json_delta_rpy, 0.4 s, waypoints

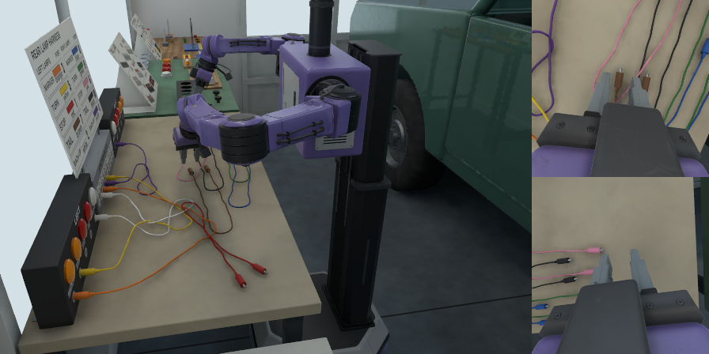R 400 -410 119, 42 1 -91, 0 -100 -1, 30. L 430 -26 60, 10 -49 -86, -98 -19 0, 30. Base. Camera 423 1214 626, -16 -87 -46, -98 18 0

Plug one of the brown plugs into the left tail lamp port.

{"right": {"position": {"x": 0.0, "y": 0.0, "z": 0.1}}, "left": {"position": {"x": 0.2, "y": -0.7, "z": -33.6}, "rotation": {"roll": 0.1, "pitch": 0.0, "yaw": -0.5}}}
